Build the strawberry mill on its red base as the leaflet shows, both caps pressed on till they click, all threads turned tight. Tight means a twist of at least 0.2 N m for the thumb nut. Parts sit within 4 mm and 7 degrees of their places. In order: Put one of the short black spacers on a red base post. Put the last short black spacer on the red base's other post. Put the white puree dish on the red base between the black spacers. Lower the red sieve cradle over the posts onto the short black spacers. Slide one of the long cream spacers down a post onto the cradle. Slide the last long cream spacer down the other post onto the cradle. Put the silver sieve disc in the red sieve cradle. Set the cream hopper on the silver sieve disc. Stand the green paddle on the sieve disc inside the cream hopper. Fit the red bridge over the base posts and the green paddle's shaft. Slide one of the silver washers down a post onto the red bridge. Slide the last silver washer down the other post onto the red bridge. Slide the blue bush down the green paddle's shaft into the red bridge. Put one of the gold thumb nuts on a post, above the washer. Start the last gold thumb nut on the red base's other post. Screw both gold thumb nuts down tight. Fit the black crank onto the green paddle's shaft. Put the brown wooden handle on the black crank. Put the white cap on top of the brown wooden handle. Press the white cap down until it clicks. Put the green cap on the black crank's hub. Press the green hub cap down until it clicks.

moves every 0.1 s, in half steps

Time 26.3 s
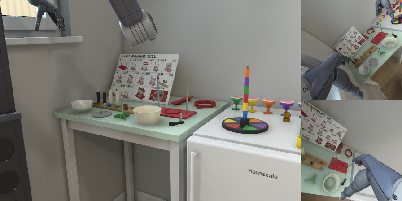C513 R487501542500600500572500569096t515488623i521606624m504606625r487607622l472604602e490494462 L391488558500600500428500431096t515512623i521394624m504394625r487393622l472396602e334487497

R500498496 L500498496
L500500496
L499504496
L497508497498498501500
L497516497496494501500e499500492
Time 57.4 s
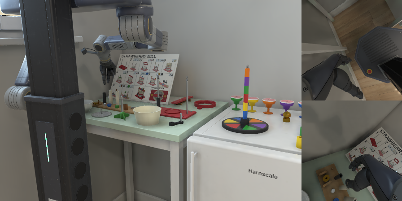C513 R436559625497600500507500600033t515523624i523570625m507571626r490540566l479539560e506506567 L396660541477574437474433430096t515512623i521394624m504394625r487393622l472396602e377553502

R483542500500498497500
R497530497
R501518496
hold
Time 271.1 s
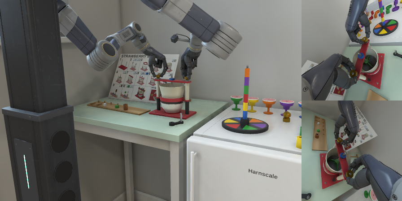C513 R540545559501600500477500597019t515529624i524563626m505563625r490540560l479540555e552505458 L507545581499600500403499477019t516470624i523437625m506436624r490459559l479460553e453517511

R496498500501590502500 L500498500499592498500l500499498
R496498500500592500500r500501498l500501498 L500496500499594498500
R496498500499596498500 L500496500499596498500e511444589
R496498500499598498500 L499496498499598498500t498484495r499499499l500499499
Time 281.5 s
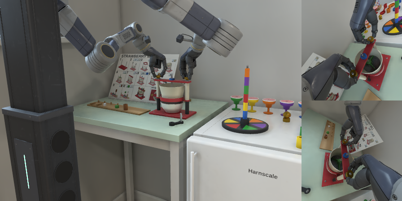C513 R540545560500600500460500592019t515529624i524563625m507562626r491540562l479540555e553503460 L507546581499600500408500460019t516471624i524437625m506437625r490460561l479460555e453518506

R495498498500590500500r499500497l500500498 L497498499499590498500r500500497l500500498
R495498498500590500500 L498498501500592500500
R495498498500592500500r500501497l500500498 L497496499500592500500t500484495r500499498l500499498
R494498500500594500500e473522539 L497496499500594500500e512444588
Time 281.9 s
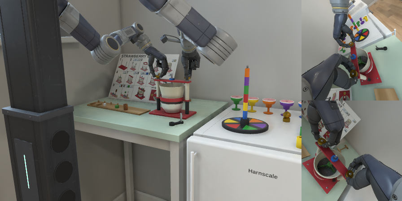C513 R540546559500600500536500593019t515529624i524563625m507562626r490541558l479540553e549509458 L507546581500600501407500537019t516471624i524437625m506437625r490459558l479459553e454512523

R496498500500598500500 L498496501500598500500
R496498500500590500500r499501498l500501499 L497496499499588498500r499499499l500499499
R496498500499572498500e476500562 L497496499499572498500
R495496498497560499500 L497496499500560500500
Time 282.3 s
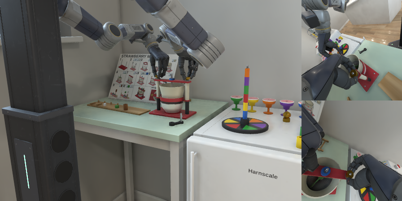C513 R540545559500600501583499555019t514529624i524562625m507562626r490542556l478541551e542512469 L507546581501600500446500584019t517471624i524437625m506437625r490458557l478458552e455499540

R495496498498554501500i498493498r500502499l500501499 L497496499501552502500t498484495r500499499l500500499
R496498500497534499500 L497496499501532502500
hold
hold
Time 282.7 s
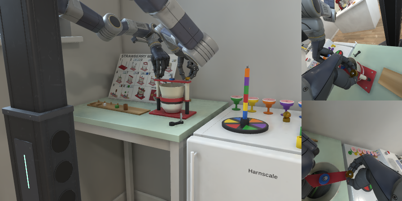C513 R540545559501600501593499537019t514529624i524563625m507562626r490543556l478542551e539511476 L507546581500600500463500593019t516471624i524436625m506437625r490458556l478458551e455490548

hold
R496496500500496500500t501508498i499496499m500494498 L497496499500496500500t499492498i499504499m500504499
R496496500500490500500t499500500i500499500m500499500 L497496499500490500500t501500500i500500501m500501500
R496498500500474500500t500498500i500501500m500501500 L497496497502476499500t500502500i500499500m500499500
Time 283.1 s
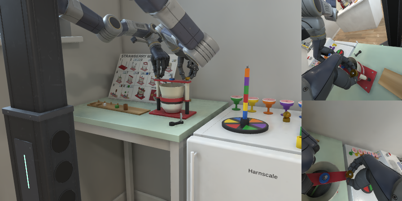C513 R540545560501600501590499543021t514527625i524563626m507563626r490543556l478542551e539511475 L507545581500600499458501591021t517472624i524435626m506436626r490458556l478458551e455491547

R495498498498458501500t500498500i500503500m500503500e519498468 L498498496503458501500t500503500i500498500m500498500
R495498498498438501500t500497500i500504500m500504500 L497498497501438502500i500498499m500497499
R497498497500422500500m500502499e530494442 L497498497500422500500e502560432
R498500496500412500500t500499500m500502499 L497500497500410500500m500499500
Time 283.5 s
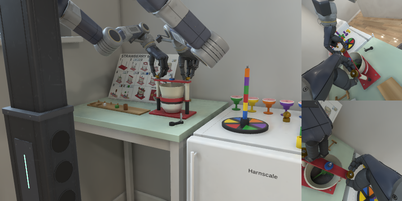C513 R539545560500600500558500582028t514524625i524567625m507567626r490543556l478542551e545511465 L507545581500600500419500558026t516474624i524433625m506433625r490458556l478458551e455504534

R498500496500404500500t501500500i500501500r500498503l501498502 L497500497500404500500i500499500m500499500r500501502l500501501
R499500498500404500500t501501500l501497503e536468466 L497500499500406500500
R502498499500410500500r500498506l500499504 L497498499500410500500m500499500r500502502l500500501e495534424
R502498499500414500500r500499505l500499503 L498498501500414500500t499500500r500501504l501500501
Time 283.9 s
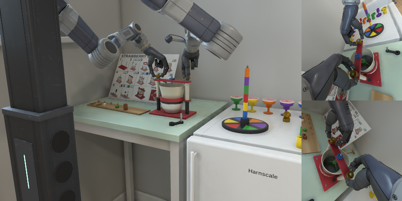C513 R540545559501600500491500600028t514525625i524568626m507568625r490541561l478540554e552505457 L507545581500600500400500491027t516474624i524432625m506432625r490460558l478459552e454515516

R499498498500414500500l500501504 L498498501500414500500l501501505
R497498499500412500500r500500502 L497498499500412500500r500501503
R498498501500406500500r500500502l500500503 L497500497500408500500r500500502e499506440
R496498500500402500500r500500502l500500502 L497500499500404500500r500500502l500500502
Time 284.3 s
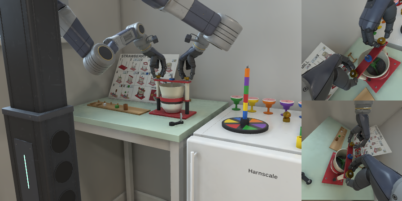C513 R540546559501600500429501571028t515525625i524568626m507568625r490541564l478540558e554499465 L507546581500600500429500429027t515474624i524432625m506432625r490460562l478460557e452519501

R496498500500400500500r500500502 L499498498500402500500r500500502l500500502
R496498500500402500500l501500501 L499498498500402500500r500500502
R496498502500406500500 L497498499500406500500r500500502
R497500499500414500500 L497498499499414503500r500500502l501500501
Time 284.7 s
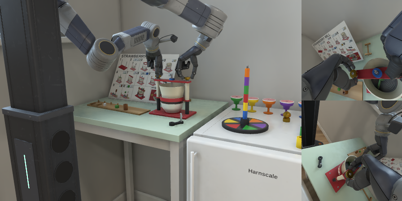C513 R540545560500600500400500505028t515525625i524568626m507568625r490541566l479540559e548489486 L507546581501600500494500400027t515474624i524432625m506432625r490460565l478460558e456515494

R495498498500444500500 L497498499501442502500
R497496497499478498500 L498496501
L497498499500496500500l500501501
hold
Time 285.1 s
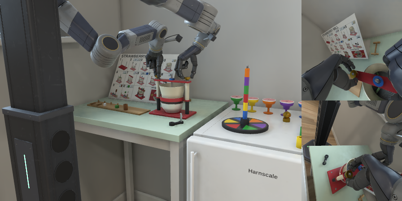C513 R540545560500600500401500488028t515525625i524568626m507568625r490541566l479540559e543485495 L507545581500600501512501401028t515475624i524432625m506432625r490460566l479461560e459512496

hold
hold
R497502499500502500500t500506500i500495500m500495500 L497500499497502499500t500496500i500505500m500504500
R497502497498504501500 L498500496497504499500
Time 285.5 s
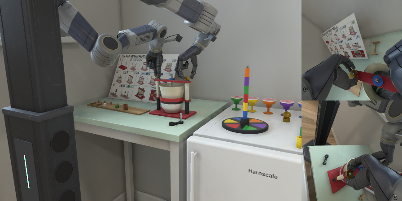C513 R540546560500600500401500489024t515527625i524565626m507566625r490541566l479540559e543485495 L507546581500600499511499401024t515473624i524435625m506434625r490460566l479461560e459511496

R497500497498510501500t500506500i500494500m500495500 L497498497500508500500t500496500i500505500m500504500
R495498498500514500500t500500499i500499500 L497498497500516500500t500502500
R497498497502526499500t501508498i499496499m499497499e524510469 L497498497500528500500t500495499i499503499m500502499l500500499e493506494
R497500497500544500500t502515496i499494498m499495498r500500497l500500498 L497500499500542500500t501488497i498506498m500505498r500500497l501500497
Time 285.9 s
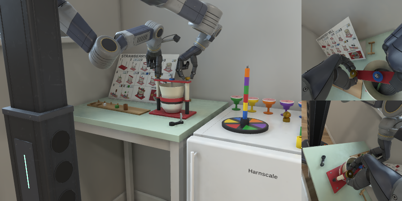C513 R540546560500600500400500505021t514528624i524564626m506563625r490541566l479540559e546487491 L507545581500600499494499400021t515472624i524436625m506436625r490460566l479461559e458513495

R498500496500568500500t503520494i499491497m499493497 L499500498499566498500t501483495i498508497m500507497
R497498497502588499500r500500497l501500497 L497498497499588498500r500500497l501499497
R497498497502596499500i498491497m500493497r500500497e529544402 L497498499500598500500t501484495i499509497m500508497r500500497l501500497
R497498497500598500500l501500498 L497498499502598499500r500500497l500500498
